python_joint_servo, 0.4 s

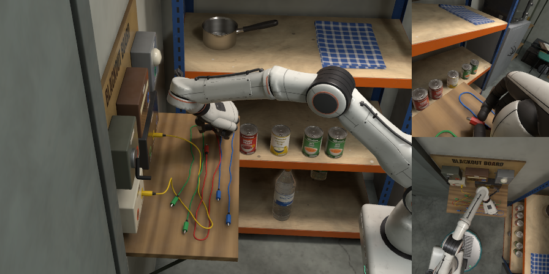R joints 17 47 66 -67 103 122, 643 -342 30, 18 -28 -94, -91 -41 -5, 0, tips 24 51 154, 26 79 156, 10 62 91, -14 58 81, -30 58 73. Torso joints 481. Base. Camera 492 1005 1160, 10 -75 -65, -99 -14 1
arm.servo_j([0.295, 0.823, 1.150, -1.166, 1.804, 2.127])
arm.gripper.move(0.000)
arm.move_thumb(0.024, 0.051, 0.154)
arm.move_index(0.026, 0.079, 0.156)
arm.move_middle(0.010, 0.062, 0.091)
arm.move_ring(-0.014, 0.058, 0.081)
arm.move_little(-0.030, 0.058, 0.073)
torso.move(0.481)
base.move(0.000, 0.000, 0.000)

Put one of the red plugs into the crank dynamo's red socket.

arm.servo_j([0.245, 0.603, 1.355, -1.013, 1.608, 2.046])
arm.move_thumb(0.025, 0.057, 0.152)
arm.move_index(0.027, 0.075, 0.154)
arm.move_middle(0.010, 0.063, 0.090)
arm.move_ring(-0.014, 0.060, 0.080)
arm.move_little(-0.030, 0.059, 0.072)
